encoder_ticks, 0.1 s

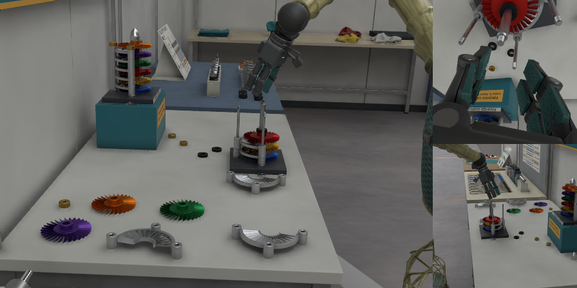R joints 155 46 32 130 -87 -66 95, 625 -289 251, 38 -21 -90, 49 87 0, 47. Torso joints 565. Base. Camera 638 1351 579, 6 -95 -30, -100 -8 3
3816,2571,2407,3525,1063,1302,3133,47,565,0,0,2048

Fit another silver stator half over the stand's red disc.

3773,2500,2456,3465,1160,1291,3175,47,565,0,0,2048
